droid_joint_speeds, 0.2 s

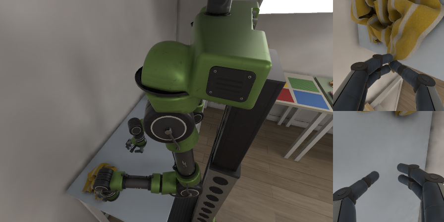R joints -40 -4 101 7 -105 41, 406 11 897, 50 1 -87, 87 1 50, 33, tips 0 -26 145, 12 24 147, -12 25 147. L joints 20 -18 113 -1 -96 -19, 409 313 895, 61 1 -79, -79 -1 -61, 0, tips 0 10 144, 12 -1 146, -12 -2 146. Torso joints 754. Base. Camera -23 502 1760, 28 -70 -66, -93 -37 0

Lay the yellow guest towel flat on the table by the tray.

[0.00, 0.00, 0.01, 0.00, -0.01, 0.00, 0.74, 0.000, 0.000, 0.000, 0.000, 0.000, 0.000, 0.000, 0.000, 0.000, 0.00, 0.00, 0.08, 0.00, -0.07, 0.00, 1.00, 0.000, 0.000, 0.000, 0.000, 0.000, 0.000, 0.000, 0.000, 0.000, -0.028, 0.000, 0.000, 0.00]
